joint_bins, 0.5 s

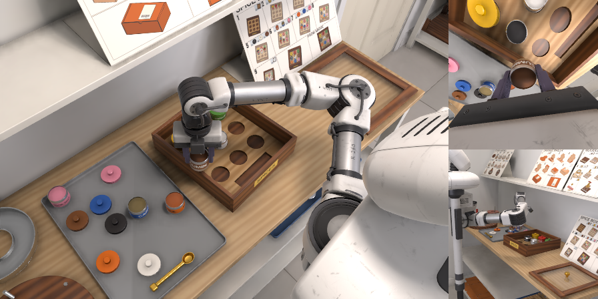R joints 65 98 -75 121 -75 98 -78, 638 -26 121, 0 2 -100, -71 -71 -1, 48. Torso joints 562. Base. Camera 206 351 967, 39 -42 -82, -73 -68 1

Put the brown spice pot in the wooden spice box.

160 129 119 92 120 129 59 89 128 128 128 128
